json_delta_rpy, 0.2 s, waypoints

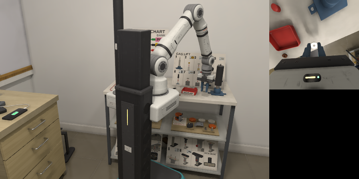R 526 -148 56, 0 1 -100, -2 -100 -1, 23. Base. Camera -992 -608 606, 76 55 -34, 58 -81 0

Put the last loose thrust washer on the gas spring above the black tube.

{"arm": {"position": {"x": 10.4, "y": -4.4, "z": 49.8}, "rotation": {"roll": 0.1, "pitch": 0.1, "yaw": 0.0}, "grip": 0.00}}
